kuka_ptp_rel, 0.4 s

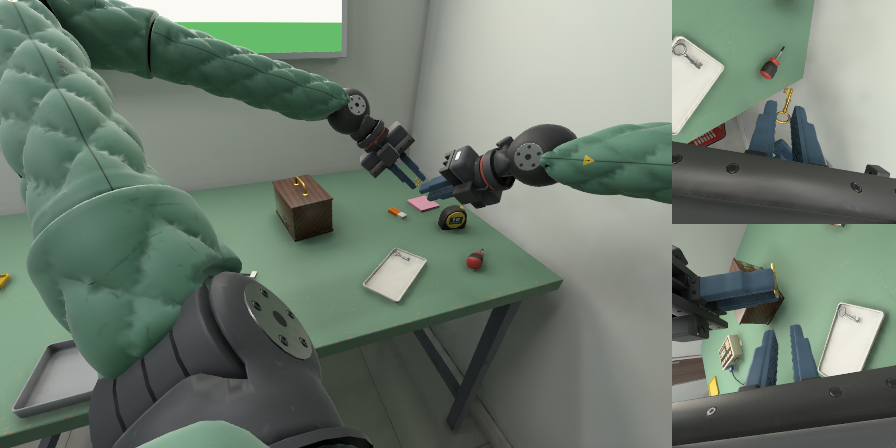R joints 111 -3 -100 98 -61 23 43, 516 484 215, -18 79 -59, 66 -35 -66, 15. L joints 35 125 -43 130 141 -28 54, 532 548 213, 62 -40 -68, 62 -29 73, 16. Torso joints 535. Camera 98 87 494, 38 74 -55, 89 -46 0

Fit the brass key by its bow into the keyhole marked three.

R: PTP_REL {A1 1.26, A2 -0.87, A3 -1.16, A4 -0.21, A5 -0.28, A6 -1.89, A7 2.75}
L: PTP_REL {A1 -0.47, A2 0.48, A3 0.15, A4 0.14, A5 0.31, A6 1.11, A7 1.69}
L: GRIP(12.7)
